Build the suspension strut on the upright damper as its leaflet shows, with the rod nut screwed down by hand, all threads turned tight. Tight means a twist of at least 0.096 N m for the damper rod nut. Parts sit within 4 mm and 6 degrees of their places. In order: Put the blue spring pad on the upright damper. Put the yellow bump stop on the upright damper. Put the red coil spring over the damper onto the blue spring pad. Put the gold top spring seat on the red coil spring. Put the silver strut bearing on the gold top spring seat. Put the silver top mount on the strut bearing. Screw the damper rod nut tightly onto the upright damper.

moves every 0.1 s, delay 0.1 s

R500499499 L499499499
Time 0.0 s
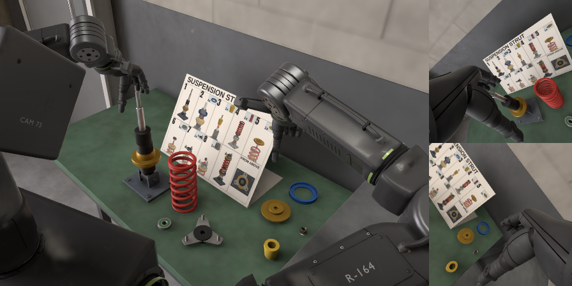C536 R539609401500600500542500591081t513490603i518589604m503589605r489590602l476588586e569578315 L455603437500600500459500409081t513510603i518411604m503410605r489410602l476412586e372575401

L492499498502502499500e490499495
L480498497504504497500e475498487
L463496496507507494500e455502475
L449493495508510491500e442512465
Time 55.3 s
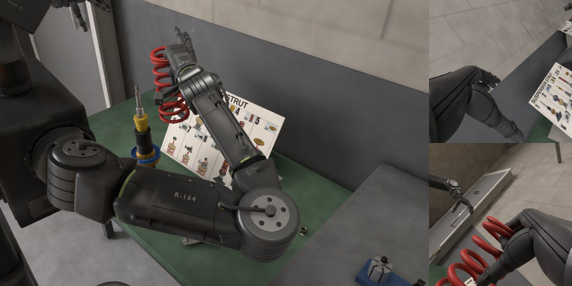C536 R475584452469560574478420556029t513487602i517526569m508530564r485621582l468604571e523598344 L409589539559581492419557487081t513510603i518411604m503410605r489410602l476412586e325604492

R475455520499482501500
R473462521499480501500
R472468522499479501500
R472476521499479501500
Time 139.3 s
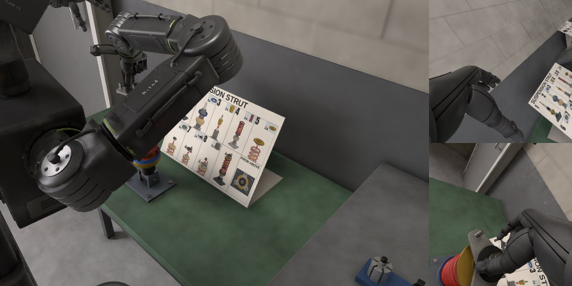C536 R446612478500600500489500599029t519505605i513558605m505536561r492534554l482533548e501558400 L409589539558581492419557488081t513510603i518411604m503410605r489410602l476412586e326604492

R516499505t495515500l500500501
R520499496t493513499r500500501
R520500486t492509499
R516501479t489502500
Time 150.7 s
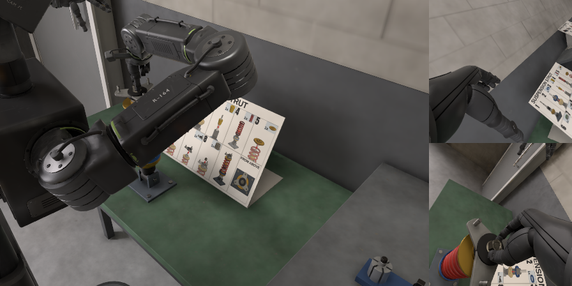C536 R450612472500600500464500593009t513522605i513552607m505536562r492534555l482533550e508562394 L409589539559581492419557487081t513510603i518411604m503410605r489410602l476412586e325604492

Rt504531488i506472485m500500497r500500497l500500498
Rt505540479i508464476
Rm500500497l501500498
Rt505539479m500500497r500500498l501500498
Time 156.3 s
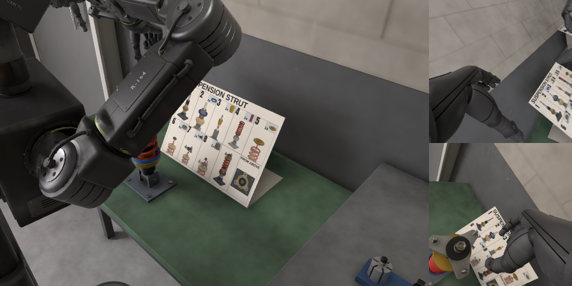C536 R457590469500600500528500596025t512513604i512564605m506536562r492534555l482533550e498544388 L409588539559581492419557487081t513510603i518411604m503410605r489410602l476412586e326604492

R468507502500486500500t500504500i500495500
R466507502500485500500t500503500i500497500
R466508502500485501500t500503500
R467508502501485501500t500504500
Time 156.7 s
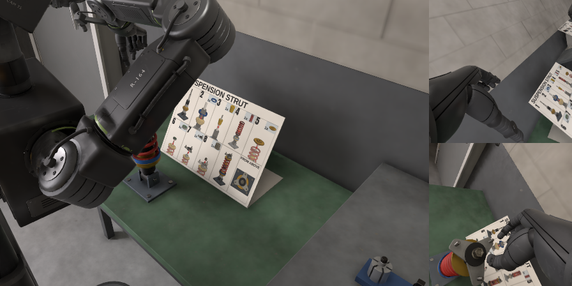C536 R445593471501600500512500599018t512517604i512559605m506536562r492534555l482533550e496545393 L409589539559581492419557487081t513510603i518411604m503410605r489410602l476412586e325604492

R470509502501486501500t501508499i501492498e492504515
R479513501500490500500t500501500i501500500
R488517500t501505499i501494499
R495520499t500498501i500504501
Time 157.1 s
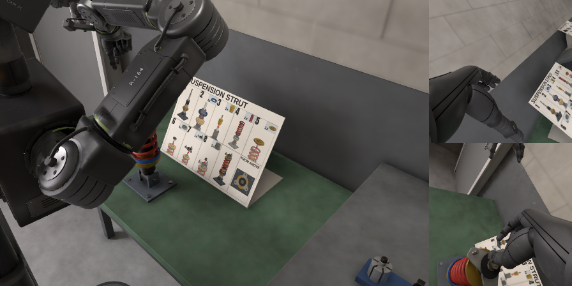C536 R437597472500600500499500600012t513522604i513556605m506536562r492534555l482533550e494547397 L409589539559581492419557487081t513510603i518411604m503410605r489410602l476412586e326604492

R499520498
R499520498i499504501
R500520498
R499520498
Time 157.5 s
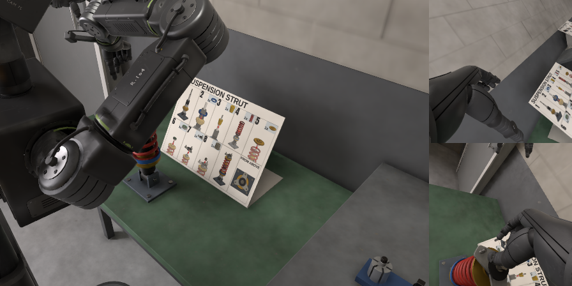C536 R437604472500600500499500600015t513520605i513559605m506536562r492534555l482533550e495549399 L409589539559581492419557487081t513510603i518411604m503410605r489410602l476412586e326604492

R500520498
R500519498
R500518498
R500512498
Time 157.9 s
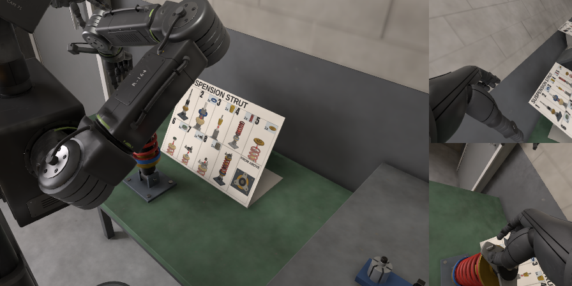C536 R437611472500600500498500600015t513520605i513559606m506536562r492534555l482533550e495551401 L409589539559581492419557487081t513510603i518411604m503410605r489410602l476412586e326604492

hold
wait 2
Rt500504500i500496500
Rt500506500i500494500
Rt500506500i500494500
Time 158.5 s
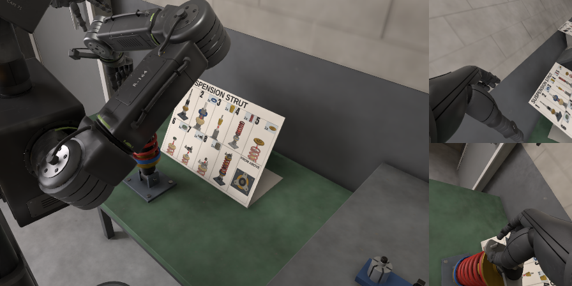C536 R437613472500600500499500600013t513522605i513557606m506536562r492534555l482533550e496552402 L409589539559581492419557487081t513510603i518411604m503410605r489410602l476412586e326604492

Rt500505500i501494500
Rt500505500i501494500
Rt500505500i501494500
Rt500505500i501494500
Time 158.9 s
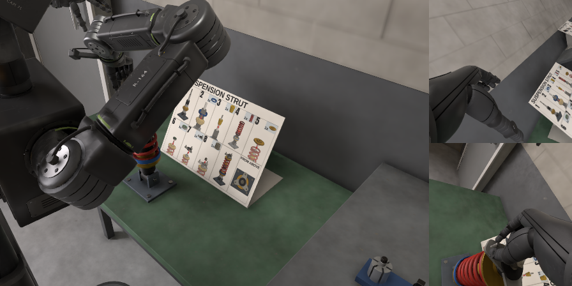C536 R437613472500600500499500600002t513528605i513550606m506536562r492534555l482533550e496552402 L409589539559581492419557487081t513510603i518411604m503410605r489410602l476412586e326604492

Rt500505500i501494500
Rt500501499i500497499
Rt501506498i501493497
Rt501510496i501489495m500500498r500500498l501500498
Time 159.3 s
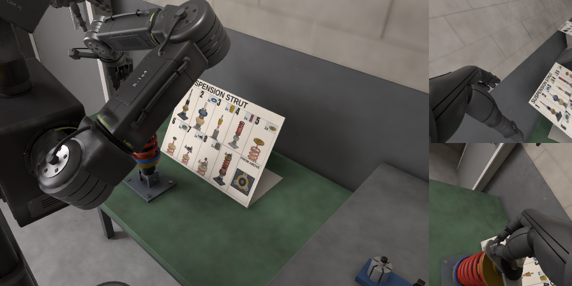C536 R437613472500600500499500600000t513530605i514547606m506536562r492534555l482533550e496552402 L409589539559581492419557487081t513510603i518411604m503410605r489410602l476412586e326604492

Rt501513495i502488495m500500497
Rr500500497
Rm500500497l501500498
Rm500500497r500500498
R500499500501502500500r500500498l500500498
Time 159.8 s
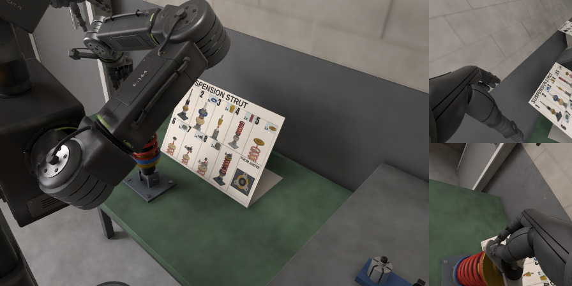C536 R437613472500600500499500600000t513531604i514546605m506536558r492534552l483533547e496552402 L409589539559581492419557487081t513510603i518411604m503410605r489410602l476412586e326604492

R500499501501504500500
R500500501500506500500m500500497r500500498l500500498
R500500501500506500500e492495503
R500500501500506500500r500500498l500501498
